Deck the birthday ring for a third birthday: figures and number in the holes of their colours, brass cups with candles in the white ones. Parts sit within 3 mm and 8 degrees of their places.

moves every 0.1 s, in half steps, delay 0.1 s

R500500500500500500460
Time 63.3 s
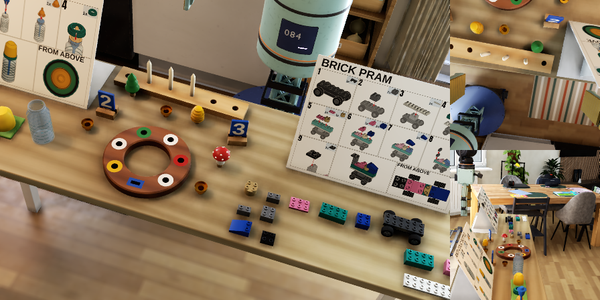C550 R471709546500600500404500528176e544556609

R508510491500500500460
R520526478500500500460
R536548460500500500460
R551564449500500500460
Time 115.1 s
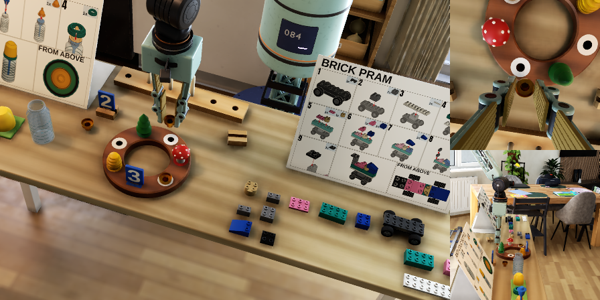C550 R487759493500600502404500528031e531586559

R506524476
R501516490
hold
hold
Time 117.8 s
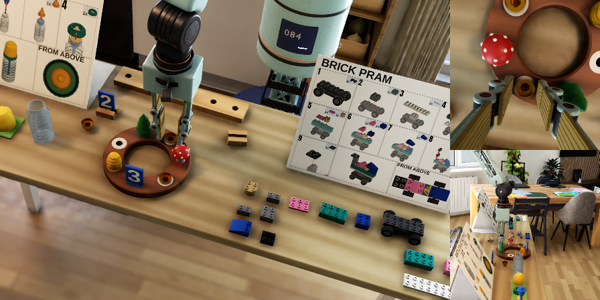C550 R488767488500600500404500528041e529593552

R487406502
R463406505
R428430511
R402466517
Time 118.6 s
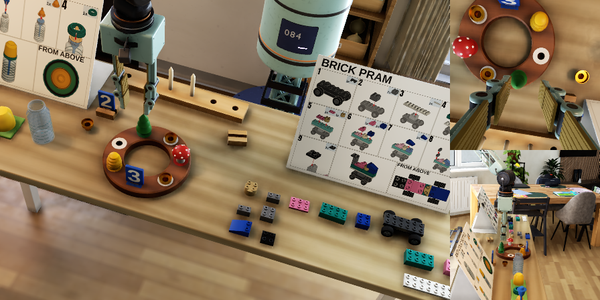C550 R463746492501600500404501528048e521588564

R392544519
R401554519
R417562515
R443560510
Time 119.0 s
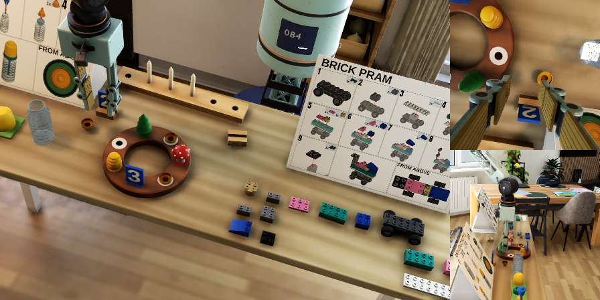C550 R441754496502600500404502528048e506600563

R472552504
R493534502
R500516500
hold
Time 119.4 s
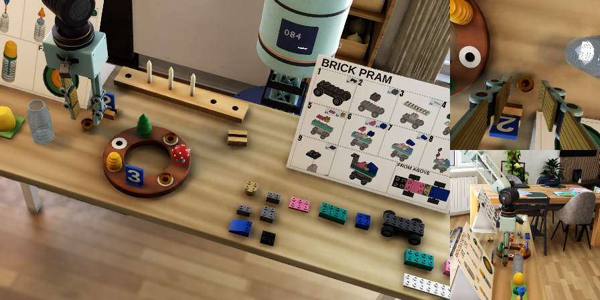C550 R433765497501600500404501528048e499607561

hold
hold
R499516501
R499530501500500500492
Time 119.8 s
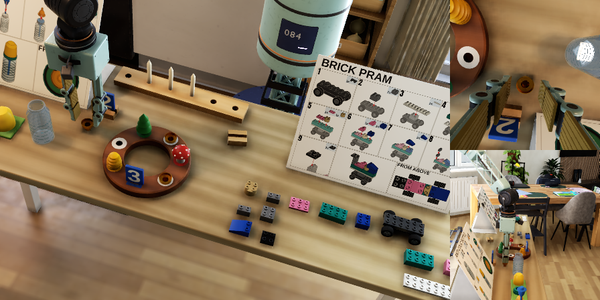C550 R433765498500600500404500528048e500607561

R499530501
hold
R500500500
R500500500499500501486
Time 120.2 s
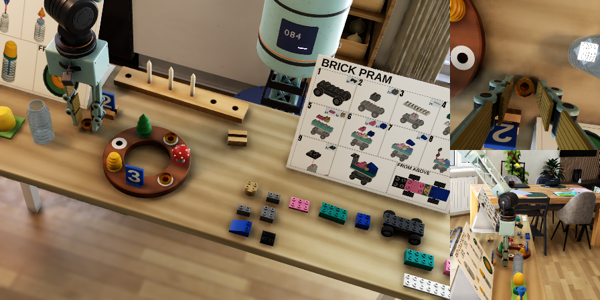C550 R433770498501600500404500528040e498609560

hold
hold
hold
hold
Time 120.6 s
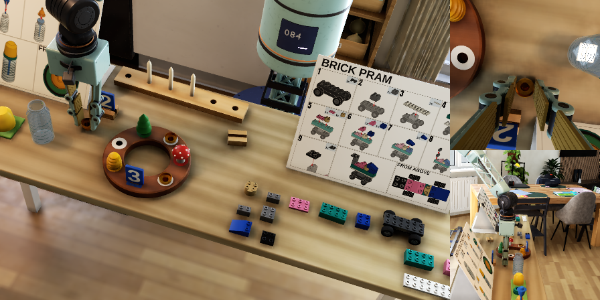C550 R433770498500600500404500528030e498609561

hold
R500480500
R505460497
R526446483
R549450466
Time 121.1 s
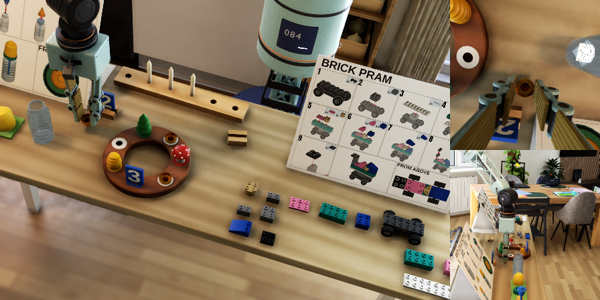C550 R434764497500600499404500528030e500607562

R569466452503500500500
R578486446
R572508449
R560516460
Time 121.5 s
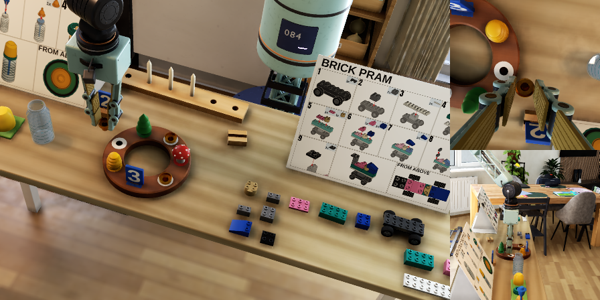C550 R448759487499600501404499528030e509601558

R540520474
R520520486
R507512495
R500506500
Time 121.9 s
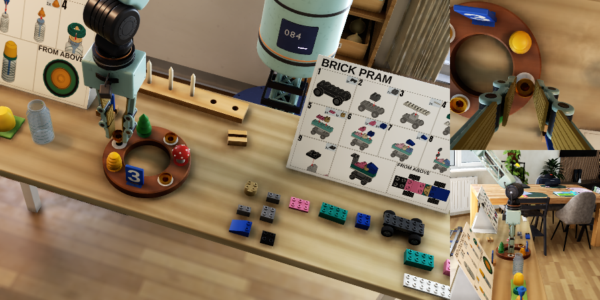C550 R456762482499600501404499528030e514603553

hold
hold
hold
R500504500
R500506500
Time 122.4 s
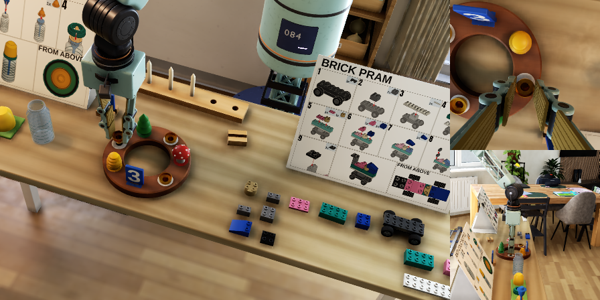C550 R456763482500600500404500528030e513603553

R500508500
R501510501
R500512500
R500512500
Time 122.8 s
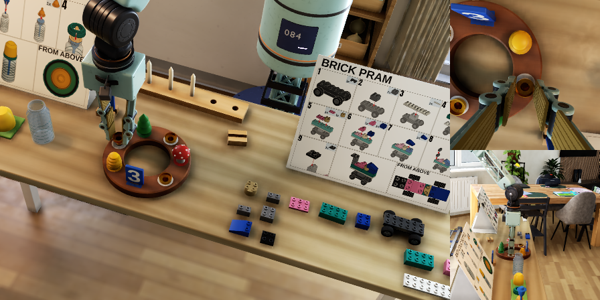C550 R456764482500600500404500528030e513604552

R500510500
R500510500
R500510500
R500510500
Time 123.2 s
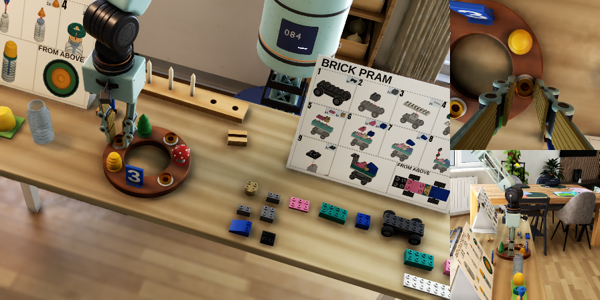C550 R456767482500600500404500528030e512605552

hold
hold
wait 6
R500500500500500500510
hold
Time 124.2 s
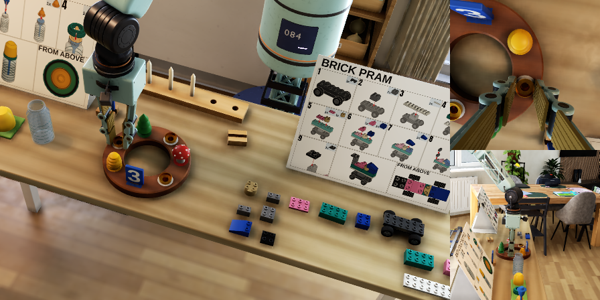C550 R456768482500600500404500528030e512606551

hold
hold
hold
hold
R500492500
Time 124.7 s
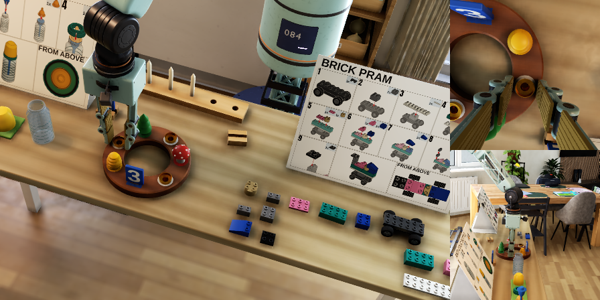C550 R456768482500600500404500528041e512606551

R500472500
R503446503500500500487
R511422512
R524414527
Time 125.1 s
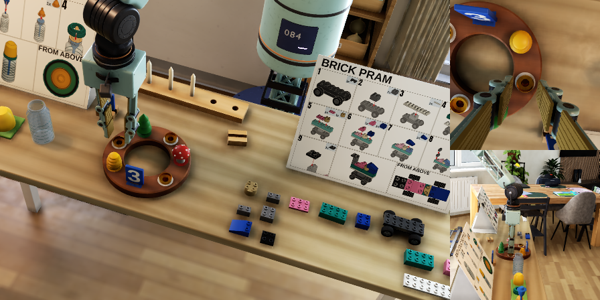C550 R456760483500600500404500528041e514602553

R541420544
R553436558
R562454569
R568464574
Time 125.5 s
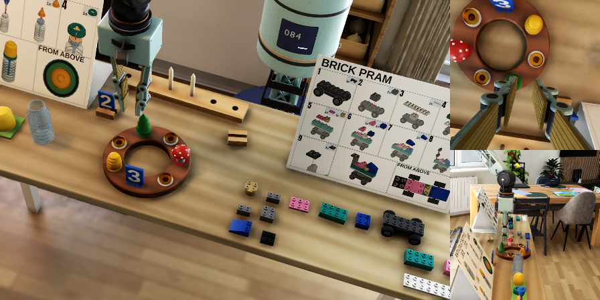C550 R465745493499600499404499528028e522588563

R570474575
R570482578
R571488579
R571496579
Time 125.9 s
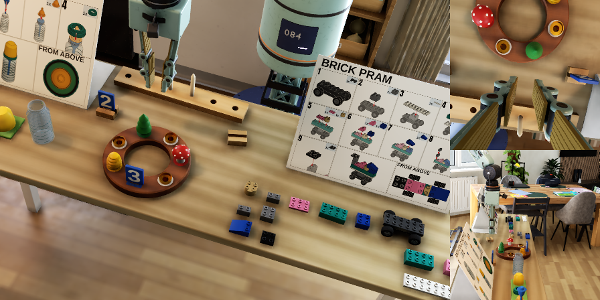C550 R482739511498600498404499528028e535572578

R571502579
R567510575
R561518567
R550524552
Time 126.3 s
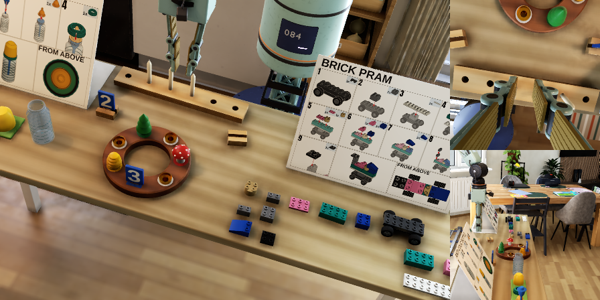C550 R494740525498600498404499528028e541566585

R532526534
R515522516
R506514505
hold
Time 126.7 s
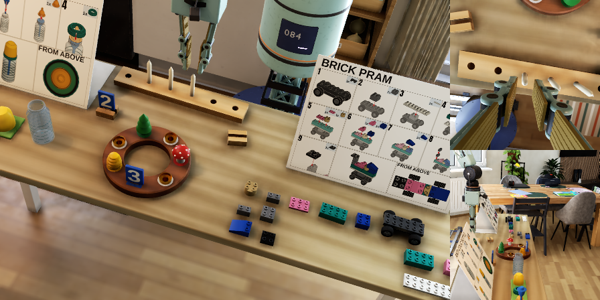C550 R500745531499600500404500528028e543565586

hold
hold
R500518500
R500536500
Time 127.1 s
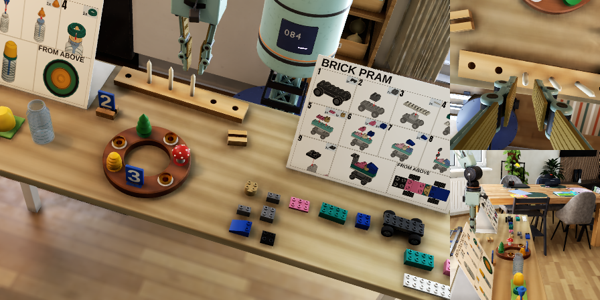C550 R500746531500600500404500528028e542565585

R499550499
R500550500
R500542500
R500530500500500500493
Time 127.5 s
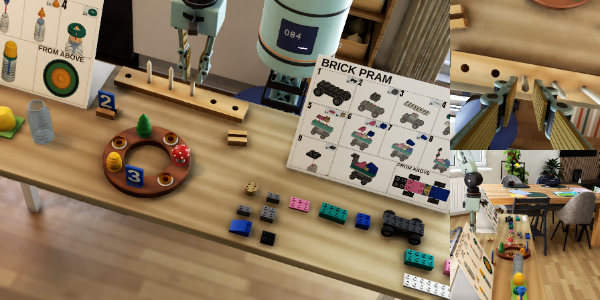C550 R500756531500600500404500528028e538569580

R500516500
hold
R501502501
R501500501499500501488
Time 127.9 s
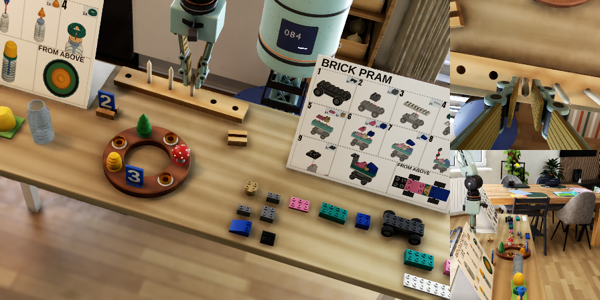C550 R500759531500600500404500528021e536572577

hold
R500500500500500500500
hold
R499502499500500500497
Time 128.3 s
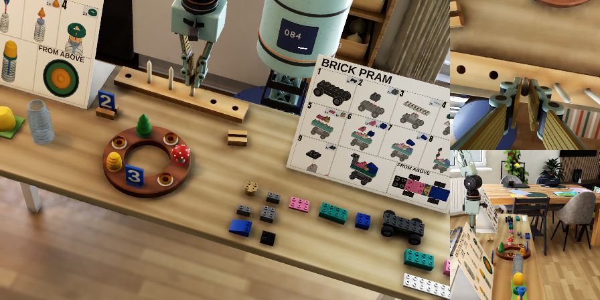C550 R500759531500600500404500528011e536572577

R500500500
hold
hold
R500476500
R500450494
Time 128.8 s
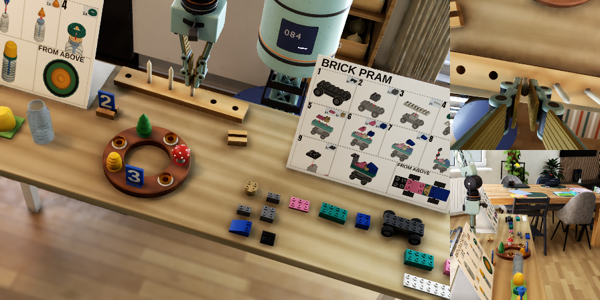C550 R500759531500600500404500528011e536572577

R495432466
R487436430
R480448402
R481460395
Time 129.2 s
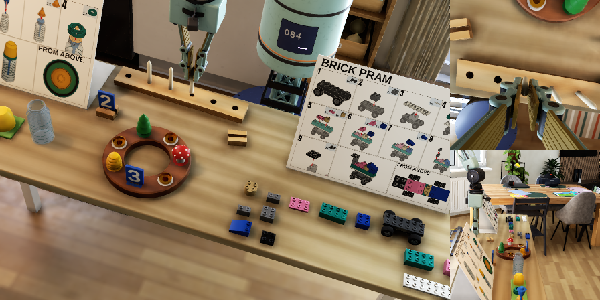C550 R499747524499600500404500528011e541568581

R479472385
R479478385
R479482385
R479488385
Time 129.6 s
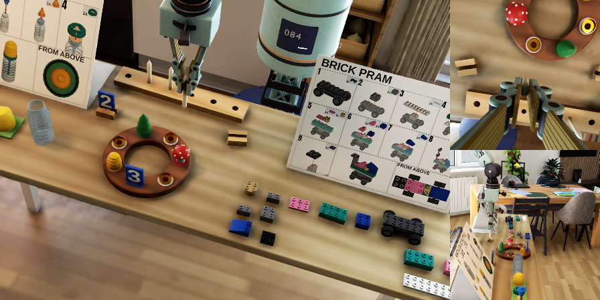C550 R495739501500600501404500528011e541573572

R480494384
R479502382
R479514385
R479526388
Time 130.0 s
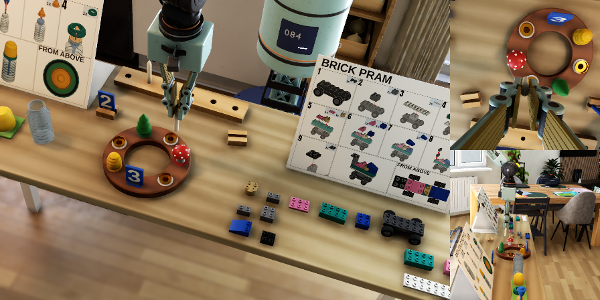C550 R491737477500600502404500528011e539583558

R483544405
R486558426
R492556458
R498544482
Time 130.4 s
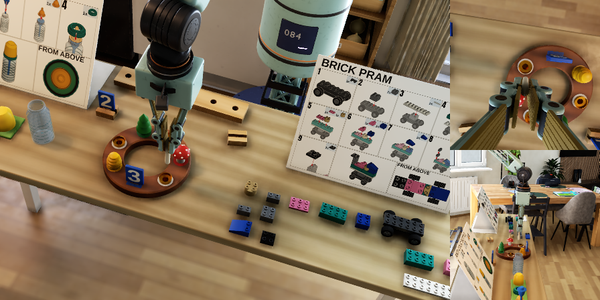C550 R487745458501600502404500528011e535598544

R498522496
hold
R500502500
hold
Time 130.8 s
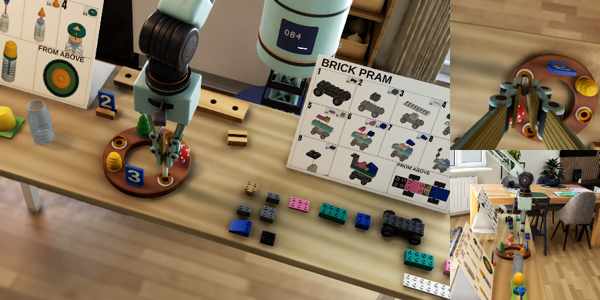C550 R486751455500600501404500528011e533601541

hold
hold
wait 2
R500504500
R501508499
